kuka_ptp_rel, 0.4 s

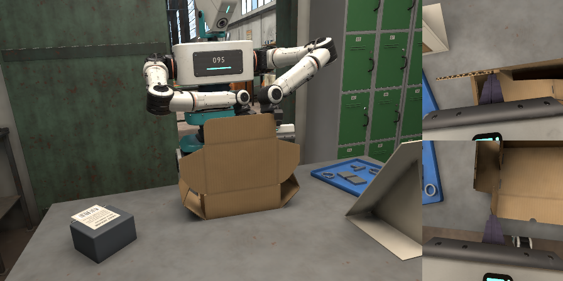R joints 72 6 -99 110 -123 81 -67, 324 79 62, 18 16 -97, -8 -98 -17, 0. L joints 95 20 -116 92 -100 59 -105, 525 65 89, 26 -5 -97, -4 -100 4, 0. Torso joints 393. Base. Camera 1278 -293 460, -94 20 -28, 23 97 -6

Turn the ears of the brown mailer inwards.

R: PTP_REL {A1 3.20, A2 -4.72, A3 -1.79, A4 -1.02, A5 -2.94, A6 6.44, A7 3.52}
R: GRIP(0.4)
L: PTP_REL {A1 -0.03, A2 -0.01, A3 0.01, A4 -0.09, A5 0.05, A6 -0.01, A7 -0.09}
L: GRIP(5.0)
